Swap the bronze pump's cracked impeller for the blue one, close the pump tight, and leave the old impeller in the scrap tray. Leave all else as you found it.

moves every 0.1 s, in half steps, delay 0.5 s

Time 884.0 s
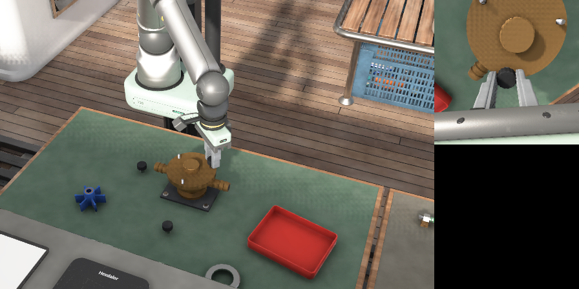C541 R498746510500600500445500583025e457647580

R500492500500408500500
R500492500500444500500
hold
hold
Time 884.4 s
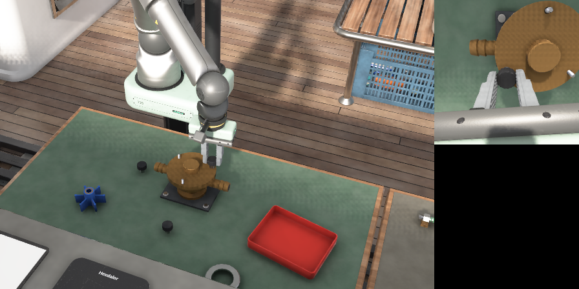C541 R498746510500600500401500515025e451649578

hold
R500492500500500500510
hold
hold
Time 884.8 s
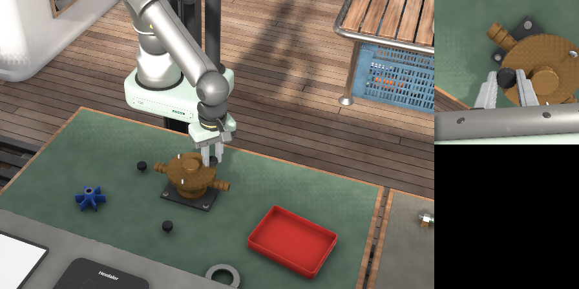C541 R498746510500600500411500454025e446651575

hold
R500502500500522500500
R500502500500562500500
R500502500500590500500
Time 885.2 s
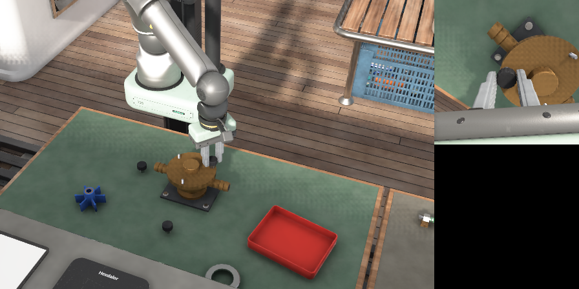C541 R498745510500600500412500453035e446651575

R500500500500602500500
R499500502500606500500
R500500500500608500500
R500500500500608500500
